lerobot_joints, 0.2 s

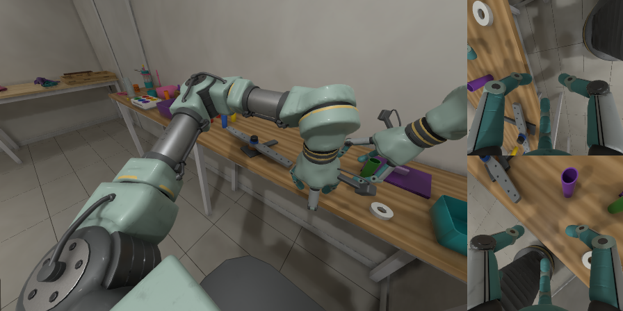R joints 90 17 -64 78 -124 103 -70, 596 14 1012, 18 47 -86, 19 -88 -44, 76, tips 0 -46 147, 40 23 147, -40 23 147. L joints 108 31 -86 123 -120 106 -103, 432 72 987, 27 -9 -96, -92 -30 -24, 50, tips 0 33 147, 29 -17 147, -29 -17 147. Torso joints 264. Base. Camera 90 51 1314, 61 52 -60, 64 -77 0
{"right_j1.pos": 89.8, "right_j2.pos": 16.7, "right_j3.pos": -63.7, "right_j4.pos": 78.1, "right_j5.pos": -124.1, "right_j6.pos": 103.4, "right_j7.pos": -70.1, "right_grip.pos": 53, "right_thumb_x.pos": 0.0, "right_thumb_y.pos": -46.2, "right_thumb_z.pos": 146.6, "right_index_x.pos": 39.7, "right_index_y.pos": 22.8, "right_index_z.pos": 146.7, "right_middle_x.pos": -39.7, "right_middle_y.pos": 22.8, "right_middle_z.pos": 146.7, "left_j1.pos": 107.8, "left_j2.pos": 30.6, "left_j3.pos": -85.8, "left_j4.pos": 123.2, "left_j5.pos": -120.1, "left_j6.pos": 106.4, "left_j7.pos": -103.2, "left_grip.pos": 35, "left_thumb_x.pos": 0.0, "left_thumb_y.pos": 33.3, "left_thumb_z.pos": 146.6, "left_index_x.pos": 28.6, "left_index_y.pos": -16.5, "left_index_z.pos": 146.6, "left_middle_x.pos": -28.5, "left_middle_y.pos": -16.6, "left_middle_z.pos": 146.6, "t1.pos": 263.6, "forward.pos": 0.0, "left.pos": 0.0, "turn_left.pos": 0.0}

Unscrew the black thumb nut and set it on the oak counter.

{"right_j1.pos": 89.8, "right_j2.pos": 16.8, "right_j3.pos": -63.6, "right_j4.pos": 78.3, "right_j5.pos": -124.0, "right_j6.pos": 103.5, "right_j7.pos": -70.0, "right_grip.pos": 53, "right_thumb_x.pos": 0.0, "right_thumb_y.pos": -46.7, "right_thumb_z.pos": 146.4, "right_index_x.pos": 39.6, "right_index_y.pos": 22.9, "right_index_z.pos": 146.8, "right_middle_x.pos": -39.5, "right_middle_y.pos": 22.9, "right_middle_z.pos": 146.8, "left_j1.pos": 107.8, "left_j2.pos": 30.6, "left_j3.pos": -85.8, "left_j4.pos": 123.2, "left_j5.pos": -120.1, "left_j6.pos": 106.4, "left_j7.pos": -103.1, "left_grip.pos": 35, "left_thumb_x.pos": 0.0, "left_thumb_y.pos": 33.4, "left_thumb_z.pos": 146.7, "left_index_x.pos": 28.9, "left_index_y.pos": -16.7, "left_index_z.pos": 146.7, "left_middle_x.pos": -28.9, "left_middle_y.pos": -16.7, "left_middle_z.pos": 146.7, "t1.pos": 263.6, "forward.pos": 24.9, "left.pos": 35.5, "turn_left.pos": 0.2}
